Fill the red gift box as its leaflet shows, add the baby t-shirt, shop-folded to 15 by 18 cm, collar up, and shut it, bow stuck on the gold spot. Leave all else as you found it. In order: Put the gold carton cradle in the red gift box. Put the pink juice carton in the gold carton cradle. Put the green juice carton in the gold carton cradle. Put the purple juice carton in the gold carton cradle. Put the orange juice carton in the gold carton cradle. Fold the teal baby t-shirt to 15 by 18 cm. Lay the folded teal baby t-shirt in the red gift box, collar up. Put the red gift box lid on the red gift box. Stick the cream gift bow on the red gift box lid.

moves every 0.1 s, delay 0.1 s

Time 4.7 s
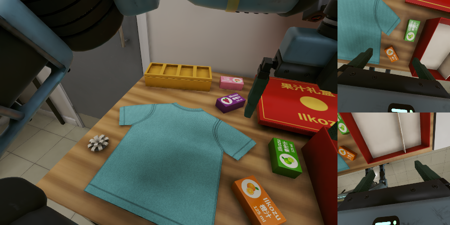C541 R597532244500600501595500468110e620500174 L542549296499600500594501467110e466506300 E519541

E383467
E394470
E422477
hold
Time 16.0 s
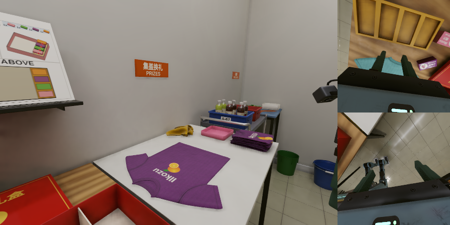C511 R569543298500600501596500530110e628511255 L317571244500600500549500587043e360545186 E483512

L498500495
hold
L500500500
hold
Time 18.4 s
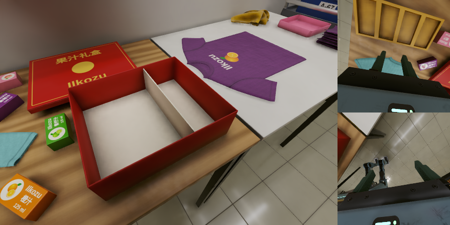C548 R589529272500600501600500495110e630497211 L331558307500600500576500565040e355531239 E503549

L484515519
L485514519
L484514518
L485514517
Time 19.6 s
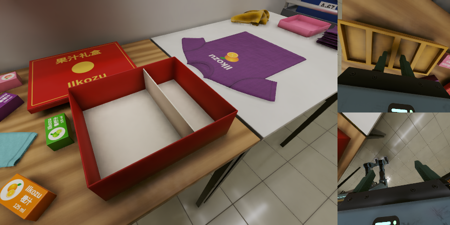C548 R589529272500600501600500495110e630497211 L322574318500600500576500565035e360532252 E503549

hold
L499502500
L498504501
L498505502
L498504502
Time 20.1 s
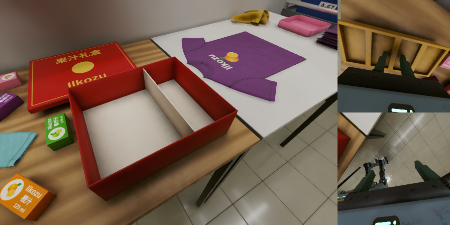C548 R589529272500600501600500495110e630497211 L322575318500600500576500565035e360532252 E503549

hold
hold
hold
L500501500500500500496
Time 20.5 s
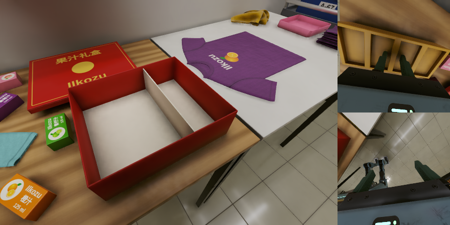C548 R589529272500600501600500495110e630497211 L321575319500600500576500565035e360532253 E503549

hold
L500501500500500500496
hold
L500501500500500499496
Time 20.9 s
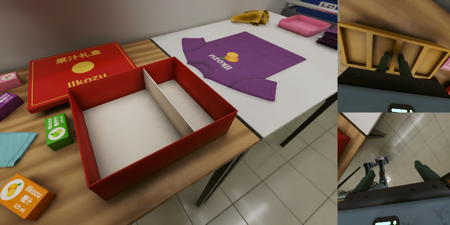C548 R589529272500600501600500495110e630497211 L321575319500600500576501565027e360532253 E503549

hold
L500501500500500500496
hold
L499501500501500500496
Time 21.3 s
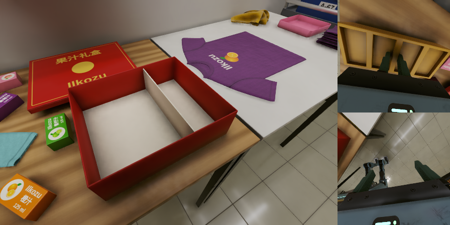C548 R589529272500600501600500495110e630497211 L322575319500600500576501565021e360532253 E503549

hold
L499501499500500499496
hold
L500501500500500500496
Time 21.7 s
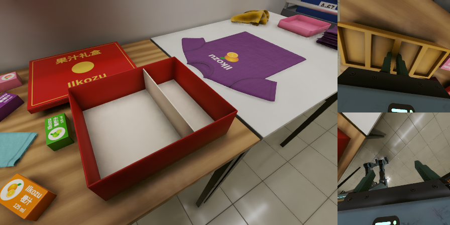C548 R589529272500600501600500495110e630497211 L321575319500600500576500565015e360532253 E503549

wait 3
L500498500
L501494499
L501490498
L502489498
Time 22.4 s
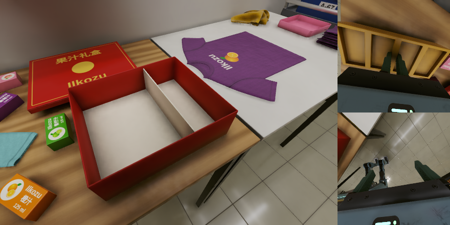C548 R589529272500600501600500495110e630497210 L322574318500600500576500565014e360531252 E503549

L507486498
L512484497
L515482497
L514484497
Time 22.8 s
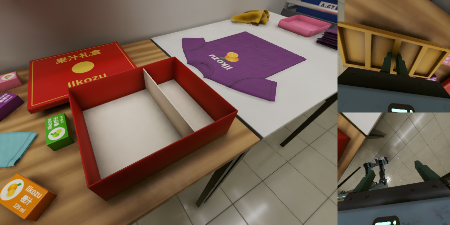C548 R589529272500600501600500495110e630497211 L325568317500600500576500565014e359530249 E503549

L509490498
hold
hold
hold
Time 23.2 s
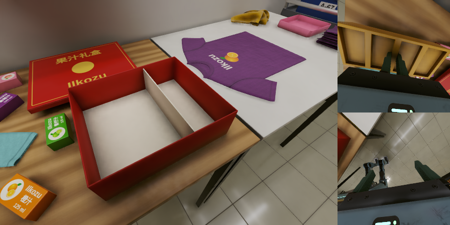C548 R589529272500600501600500495110e630497211 L328564316500600500576500565014e358530248 E503549

L508496498500502500500
L517493496500505500500
L527489494500508500500
L533487493500511499500
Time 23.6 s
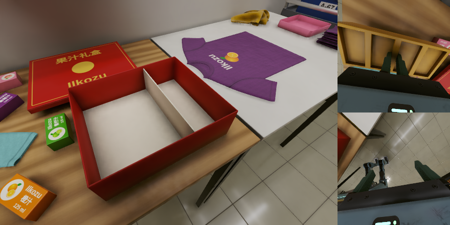C548 R589529272500600501600500495110e630497211 L335562315499600500580501560014e357531245 E503549

L537486493500512499500
L538487494500512499500
L538488495500512500500
L539489495500512500500
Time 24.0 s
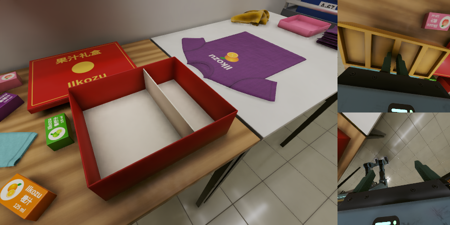C548 R589529272500600501600500495110e630497211 L351556312500600500590500545014e355532241 E503549

L539490496500512499500
L538492497500512499500
L539493499499512500500
L539493500499513500500
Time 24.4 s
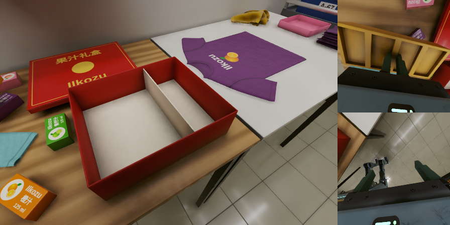C548 R589529272500600501600500495110e630497211 L368552311500600500596500528014e356531242 E503549

L539494501500513499500
L539494501500513499500
L540494501500512500500e506489511
L540495502500512500500
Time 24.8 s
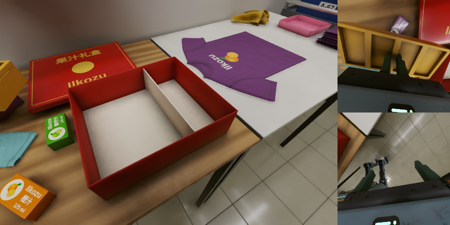C548 R589529272500600501600500495110e630497211 L383550311500600500599500511014e357530245 E503549

L540495503500513500500
L540496503500513499500
L540497504500513499500
L539497504500512500500
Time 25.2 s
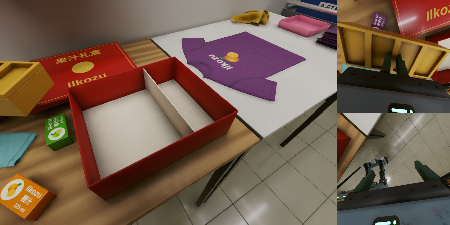C548 R589529272500600501600500495110e630497211 L402548312500600500599500489014e362524254 E503549

L540498504500512500500
L540499504500512500500e514489518
L539499504500512500500e516488519
L539499504500511499500e517489519
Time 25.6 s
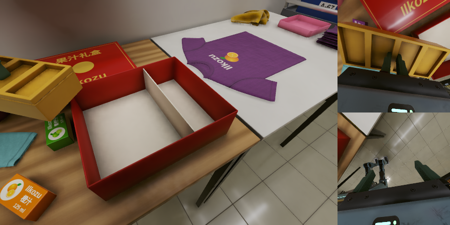C548 R589529272500600501600500495110e630497211 L417548314500600500596500474014e367521260 E503549

L540500504500511499500
L539500505500511500500
L539499505500511500500e523488520
L540499506501510500500e524486518
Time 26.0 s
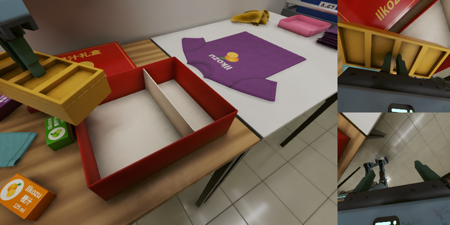C548 R589529272500600501600500495110e630497211 L435548316500600499591500458014e375517269 E503549

L540499506501510500500
L539500506500511500500
L539500506500511499500
L539500506500510499500
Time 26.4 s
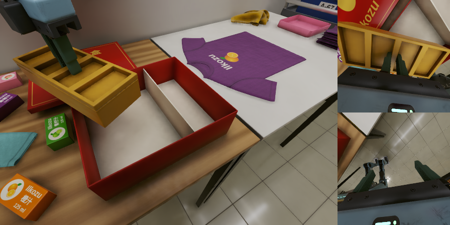C548 R589529272500600501600500495110e630497211 L454548318500600500582500442014e389512280 E503549

L539499506500510500500e531493516
L539500506500510500500e532493515
L539500506501510500500e532495514
L539501506501510500500e533497513
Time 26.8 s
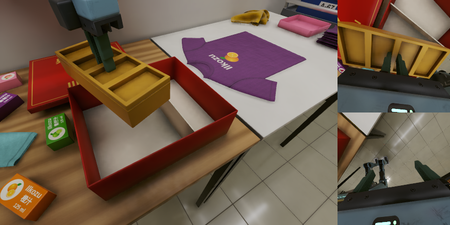C548 R589529272500600501600500495110e630497211 L471548321500600500572500430014e403510287 E503549

L539502506500509500500e535498512
L539502507500509500500e536499511
L539502507500509500500e537499509
L539502507500509499500
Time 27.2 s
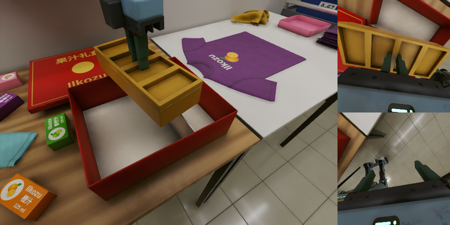C548 R589529272500600501600500495110e630497211 L488549324500600499561500421014e420509292 E503549

L539503507501509499500
L538503507501508500500
L531503506500507500500
L522502504500505500500
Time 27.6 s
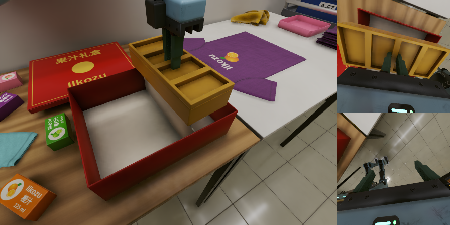C548 R589529272500600501600500495110e630497211 L503550326500600500552500415014e432510294 E503549

L510501502
L503500501
hold
hold
L501502498500501499500
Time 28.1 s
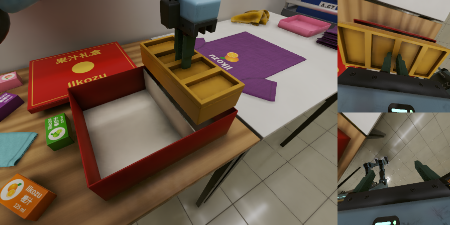C548 R589529272500600501600500495110e630497211 L507551327500600500550500413014e439511294 E503549

L501505497499501499500
L501506498498501499500
L501506500
L500505500
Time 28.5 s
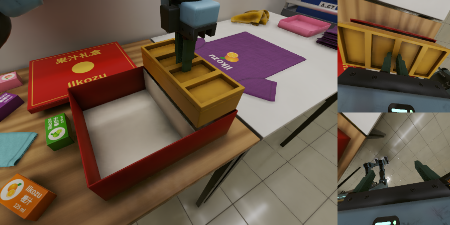C548 R589529272500600501600500495110e630497211 L507553326501600498548498412014e438513295 E503549

L500503501
L499501502
L499500503
L499501502
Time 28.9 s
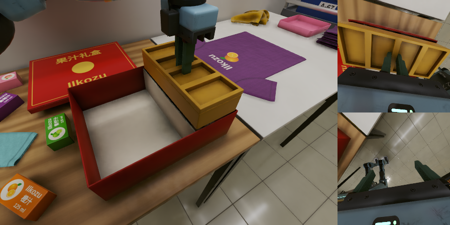C548 R589529272500600501600500495110e630497211 L507554327501600498548498412014e438514295 E503549

L501502500502500501500e502496499
L502502500
L502501500502500501500
L501502500
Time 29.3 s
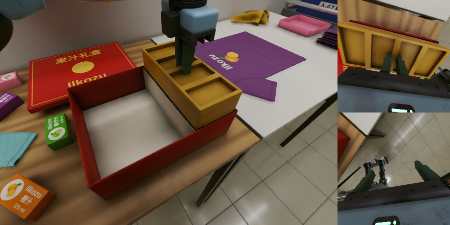C548 R589529272500600501600500495110e630497211 L507555327500600500548500412014e438513295 E503549

L501502499
L500504499
L500506500
L500509500
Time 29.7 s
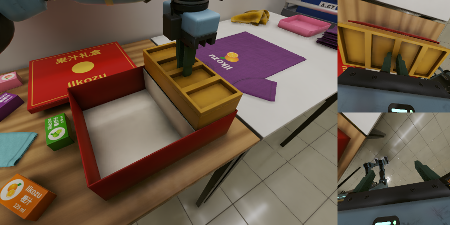C548 R589529272500600501600500495110e630497211 L508556327500600501548501412014e438513295 E503549

L499509500
L499506500
hold
hold
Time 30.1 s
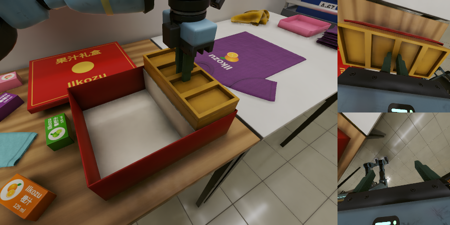C548 R589529272500600501600500495110e630497211 L508559327500600501548501412014e437515296 E503549

hold
L500506500
L500513500
L500518500
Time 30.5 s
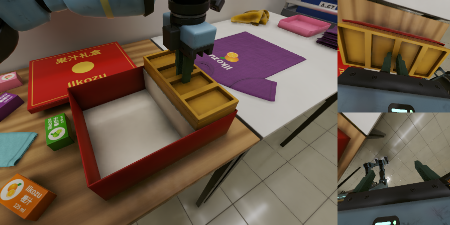C548 R589529272500600501600500495110e630497211 L508562327500600501548501412014e437516296 E503549

L500520500
L500520500e498506502
L500518500
L500514500
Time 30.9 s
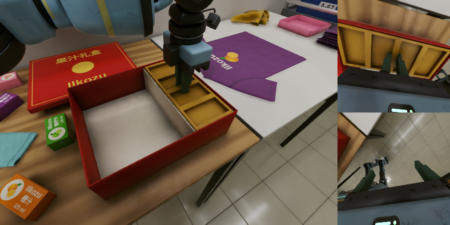C548 R589529272500600501600500495110e630497211 L508571327500600501548501412014e436520297 E503549

L500512500
L500509500
L500506500
L500503500
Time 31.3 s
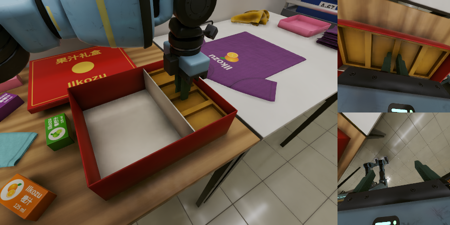C548 R589529272500600501600500495110e630497211 L508575327500600501548501412014e436522298 E503549

hold
hold
L500501500500500500522
hold
hold
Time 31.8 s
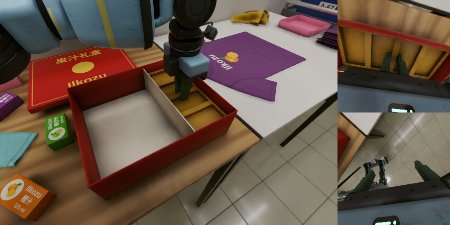C548 R589529272500600501600500495110e630497211 L508575327500600500548500412024e436522298 E503549

hold
hold
hold
L500493499
L500484499
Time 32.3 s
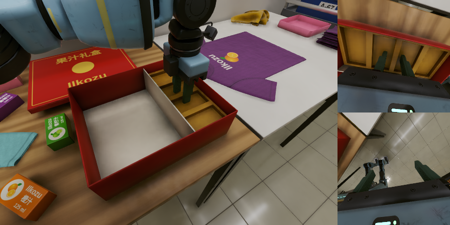C548 R589529272500600501600500495110e630497211 L508575327500600500548500412036e436522298 E503549

L498474500
L496470499
L494474499e496485495
L492483499
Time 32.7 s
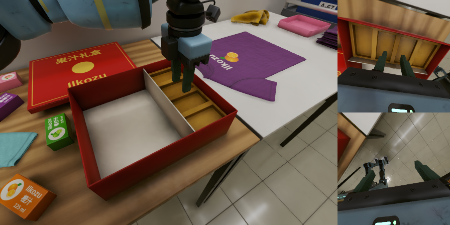C548 R589529272500600501600500495110e630497211 L506563327500600501548500412036e435516296 E503549

L487490498501499499500
L482494497501498498500
L474496497501498498500
L468497497501498498500
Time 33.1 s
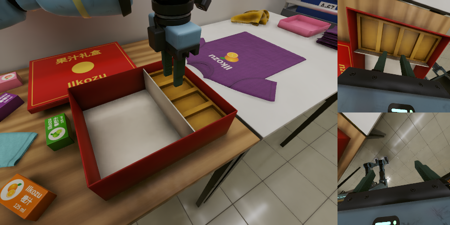C548 R589529272500600501600500495110e630497211 L498560326502600502550501414036e426515295 E503549

L462498496501498498500e458500492
L457498496501498498500e455500489
L453498496501499498500e453502486
L452498495501499497500
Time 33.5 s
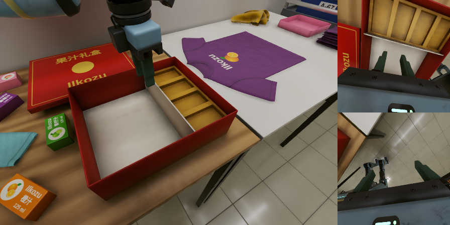C548 R589529272500600501600500495110e630497211 L480558324506600504552501415036e407515291 E503549

L451499495501498498500
L451499496501498498500
L453500496501498498500e461506477
L456500497501498498504
